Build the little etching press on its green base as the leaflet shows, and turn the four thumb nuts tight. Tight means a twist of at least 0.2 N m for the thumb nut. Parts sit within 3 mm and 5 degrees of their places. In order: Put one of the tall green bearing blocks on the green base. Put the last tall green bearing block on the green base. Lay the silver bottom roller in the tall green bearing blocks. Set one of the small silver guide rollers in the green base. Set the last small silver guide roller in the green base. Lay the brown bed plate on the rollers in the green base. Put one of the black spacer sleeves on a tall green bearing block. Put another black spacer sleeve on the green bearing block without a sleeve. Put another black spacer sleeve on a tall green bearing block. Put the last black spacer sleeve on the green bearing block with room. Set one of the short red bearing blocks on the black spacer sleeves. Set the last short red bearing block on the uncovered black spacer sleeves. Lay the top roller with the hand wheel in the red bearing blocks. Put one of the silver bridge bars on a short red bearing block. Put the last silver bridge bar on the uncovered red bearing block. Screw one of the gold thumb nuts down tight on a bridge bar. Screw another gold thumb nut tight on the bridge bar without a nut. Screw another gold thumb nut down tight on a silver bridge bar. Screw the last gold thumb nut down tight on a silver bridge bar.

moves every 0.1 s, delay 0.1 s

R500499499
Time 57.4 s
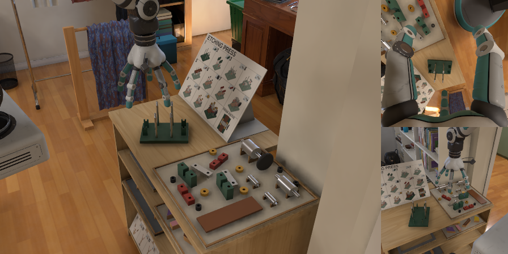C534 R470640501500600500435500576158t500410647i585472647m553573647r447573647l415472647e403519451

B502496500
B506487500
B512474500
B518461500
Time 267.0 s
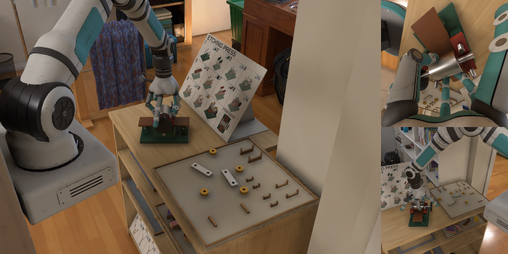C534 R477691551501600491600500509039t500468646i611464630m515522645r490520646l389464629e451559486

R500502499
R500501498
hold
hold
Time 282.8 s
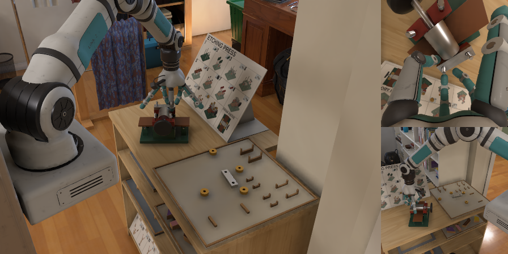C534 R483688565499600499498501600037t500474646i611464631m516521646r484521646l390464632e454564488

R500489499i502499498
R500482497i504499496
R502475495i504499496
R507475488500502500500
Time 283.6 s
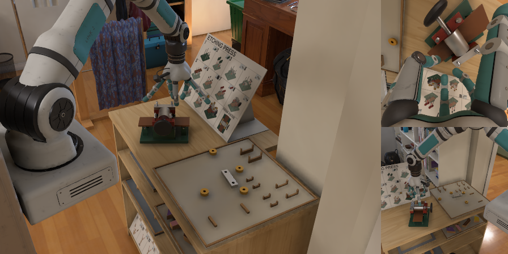C534 R489677553499600500510500600037t500474646i611464631m516522646r484521646l388464630e455553481

R529506451500522500500
R529507451499522500500
R530507451499522499500
R530507451500522499500
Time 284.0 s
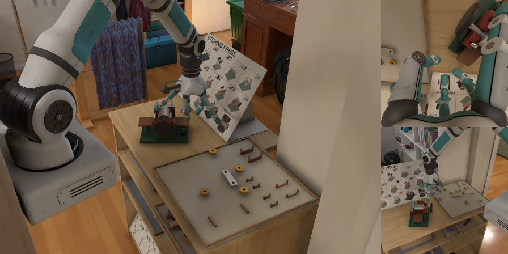C534 R502680533499600500541501591037t500474646i612464630m516522646r484521646l388464630e462547472

R529507451500522500500
R529506452500522500500
R529507451499521499500
R529507451499521499500
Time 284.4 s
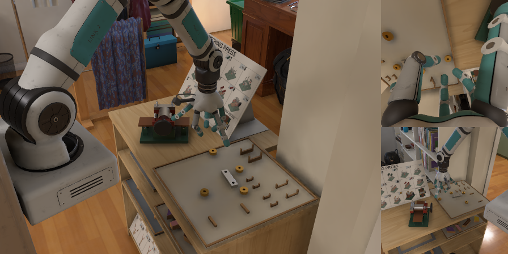C534 R516684510500600500571500571037t500474646i612464630m516522646r484521646l388464630e471543461

R529507451500522500500
R529508452500522500500
R529511452500520499500
R526514458500516499500
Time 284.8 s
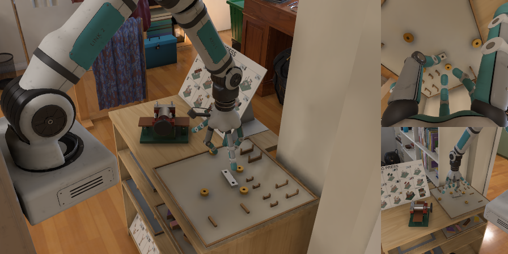C534 R527687492499600500588500548037t500474646i612464630m516522646r484521646l388464630e477543455

R520518466499510500500
R512521478499504500500
R505522490500501499500
R501516497
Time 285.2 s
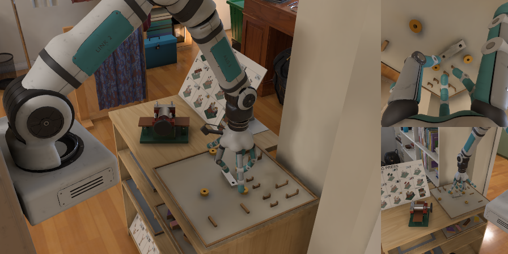C534 R535696480499600500593501537037t500474646i612464630m516522646r484521646l388464630e485548450

R499507499
hold
hold
hold
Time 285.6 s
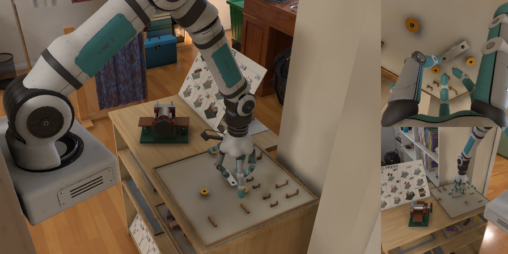C534 R535699480500600500593500537037t500474646i612464630m516522646r484521646l388464630e487551451

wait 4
R500500499
R500500500
hold
hold
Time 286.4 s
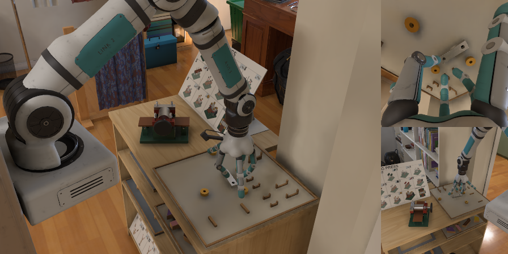C534 R535699480500600500593500537037t500474646i612464630m516522646r484521646l388464630e487551451

hold
R499504499
R499509499
R499515500
R500518500
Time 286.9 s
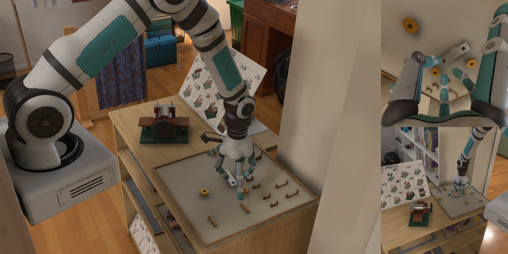C534 R535703480500600500593500537037t500474646i612464630m516522646r484521646l388464630e489553452

R500518500
R500514499500500500500
R499508499
hold
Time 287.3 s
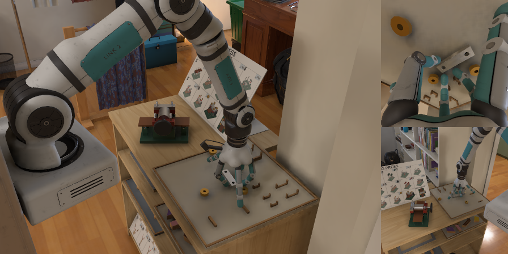C534 R535709480500600500593500537037t500474646i612464630m516522646r484521646l388464630e491558453

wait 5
Rt500503500i501499499m499498500r502498500
Rt500504500m498497500r503497500
Rt500504500r503497500
Rt500504500i501500499m498497500r503496500
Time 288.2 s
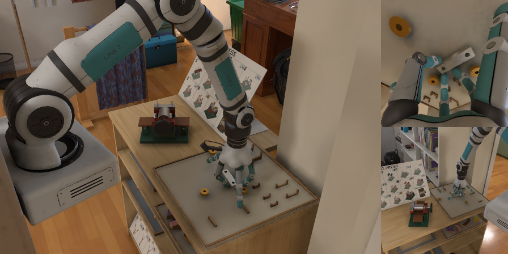C534 R535709480500600500593500537033t500476646i612464630m515520646r486520646l388464630e491558453

Rt500504500m498497500r502496500
Rt500504500m498497500r502496500
Rt500505500m498497500r503496500
Rt500499500m497497501r500499500
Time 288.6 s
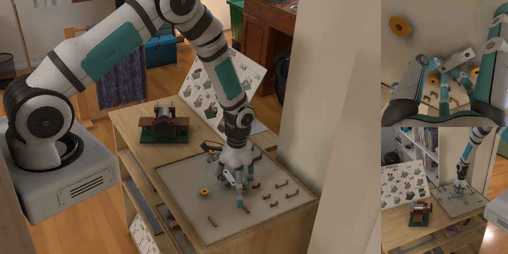C534 R535709480500600500593500537024t500481647i611464631m512517646r489516647l388464630e491558453

hold
Rt500505498m499498499r502496498
Rt500513494i499500501m497494495r506492495l502500502
Rt500518491i496501503m494491493r509488493l505501505
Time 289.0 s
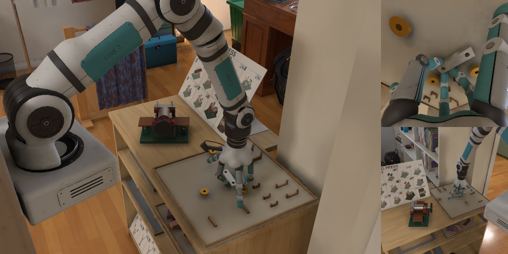C534 R535709480500600500593500537022t500481647i611464631m511516647r489515647l388464630e491558453

R500495499t500517491i493502506m493489493r508487492l507502506
R500489499i493502505m494489493r506486492l507502506
R496481502500502500500i494502505m496489494r504486493l507502505
R490475507500504500500t500516491i494502505m497489494r503486493
